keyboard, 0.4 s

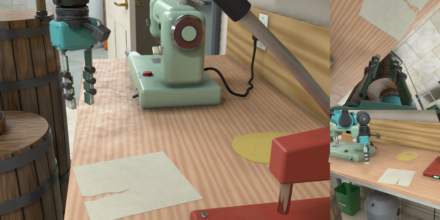R -180 264 770, 0 100 1, -76 1 -65, 30. Camera 392, 0 36 93, 100 0 0

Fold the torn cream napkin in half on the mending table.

> d20 f43 s81 q15
